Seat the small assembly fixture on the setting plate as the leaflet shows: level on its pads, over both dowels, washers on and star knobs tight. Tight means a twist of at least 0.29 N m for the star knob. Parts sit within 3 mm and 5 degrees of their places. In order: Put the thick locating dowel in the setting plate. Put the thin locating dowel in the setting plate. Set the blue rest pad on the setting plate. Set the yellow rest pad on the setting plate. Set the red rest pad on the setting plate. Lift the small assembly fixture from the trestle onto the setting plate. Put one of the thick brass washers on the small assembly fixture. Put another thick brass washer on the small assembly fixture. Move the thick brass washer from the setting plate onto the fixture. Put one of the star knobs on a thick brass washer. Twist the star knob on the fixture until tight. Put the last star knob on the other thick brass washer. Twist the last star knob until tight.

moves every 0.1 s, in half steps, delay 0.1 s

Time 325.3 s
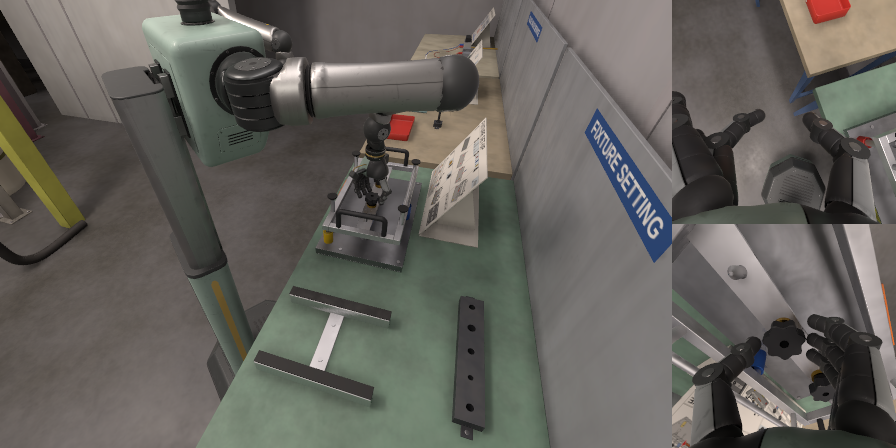C541 R528655464499600503418498557053t500464645i523535647m500535647r477534646e553547402 L477631581537582544576499435044t500531645i523398629m500470647r477400632e388544582

R502498499500384500500
R502500499498386501500e498478517
R499498498498384501500
R497498500500384500500
R497498500500386500500
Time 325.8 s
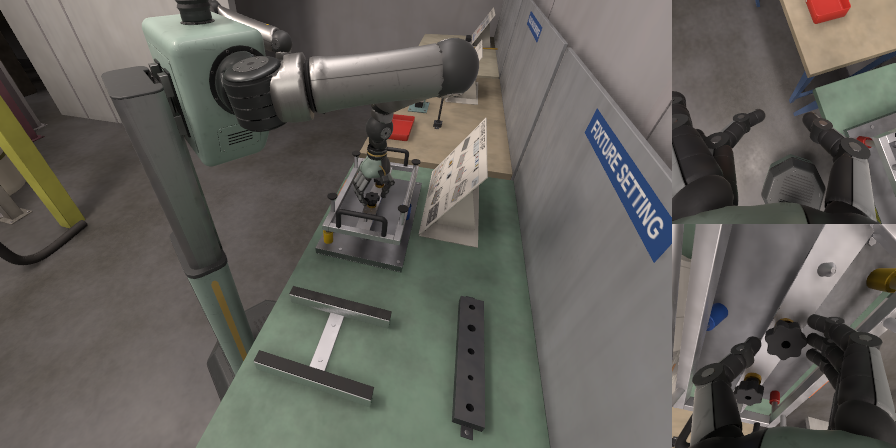C541 R528655464497600500419498442053t500464645i523535647m500535647r477534646e552542406 L477631581537582544576500435044t500531645i523398629m500470647r477400632e388544582

R499498498498384501500e500498510
R499498498498384501500
R499500498500382503500e499504511
R499498498500384500500
R498498497500386500500
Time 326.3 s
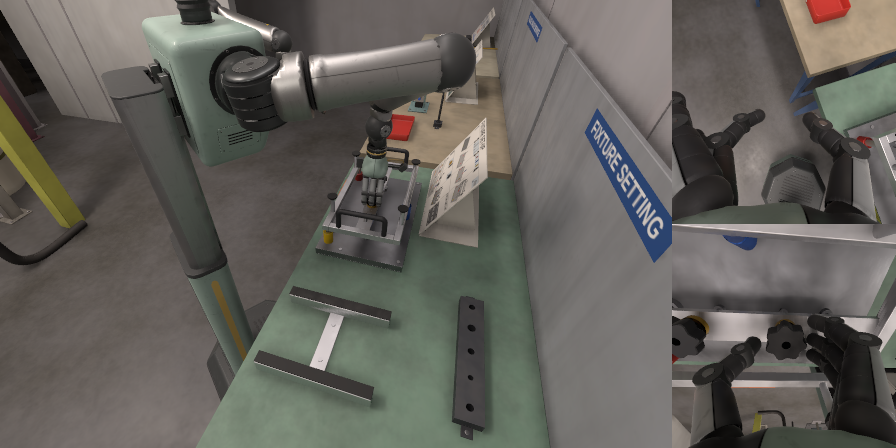C541 R528654465498600497515498401053t500464645i523535647m500535647r477534646e552541410 L477631581537582543576499435044t500531645i523398629m500470647r477400632e388544582

R499498498500386500500e499498511
R498500497498384501500e501508504
R498500497498386501500
R498498497498384501500e501504502
R498498497501384502500t500503500i500496500m500496500r500497500
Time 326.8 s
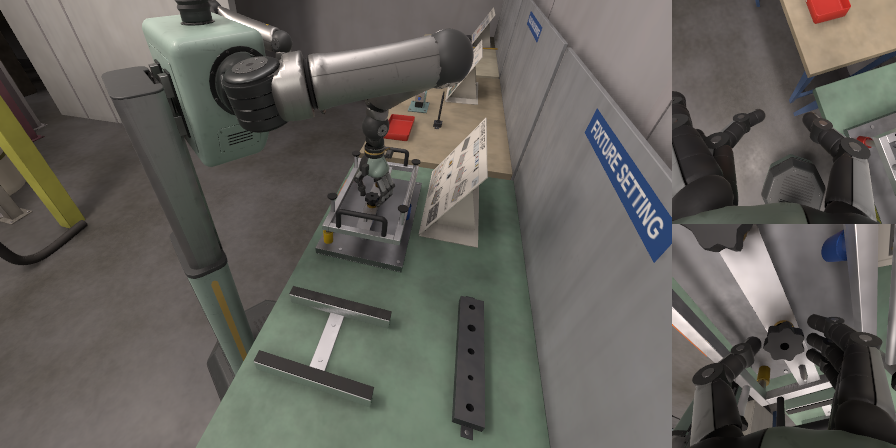C541 R528654465501600497595498470053t500464645i523535647m500534647r477534646e551540412 L477631582537582544576499435044t500531645i523398629m500470647r477400632e388544582

R498500494501384502500t500507500i500493500m500493500r500493500
R499498496500412500500t500510500i500490500m500490500r500490500
R499498498500458500500t500511500i500490500m500494500r500489500
Rt500499500i500495500m500500499r500495500
Rt500501500i500499500m500497499r500501500
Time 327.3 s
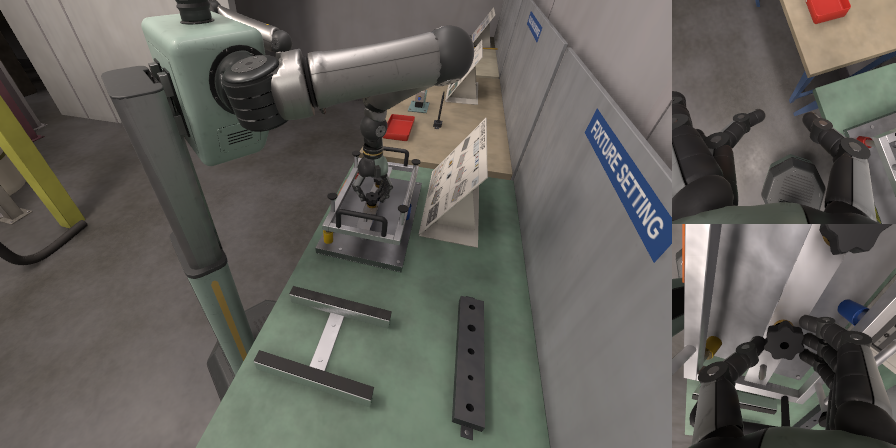C541 R527654464503600498598498521044t500469645i523524647m500530647r477523647e551539412 L477631582537582543576499435044t500531645i523398629m500470647r477400632e388544582

Rt500510497i500497499m500491498r500497499
R500500497500526500500t500522493i500492497m500487497r500492497
R500500497500572500500t500528490i500488496m500483496r500487496
R502498499500604497500
R502498499500614497500t500526490i500492498m500480495
